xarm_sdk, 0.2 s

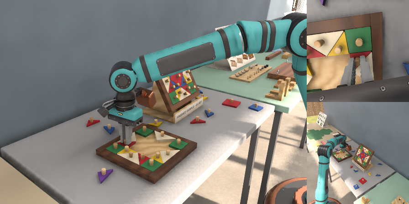R 743 426 39, 0 0 -100, 100 -6 0, 12. Base. Camera 268 1105 526, 44 -81 -39, -88 -48 1
arm.set_servo_cartesian([742.6, 426.1, 38.9, -179.9, 0.2, 86.7])
arm.set_gripper_position(90)
base.move(0.0, 0.0, 0.0)

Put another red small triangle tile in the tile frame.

arm.set_servo_cartesian([742.4, 425.9, 37.1, -179.9, -0.2, 86.7])
arm.set_gripper_position(206)
base.move(-0.1, -0.2, 0.0)
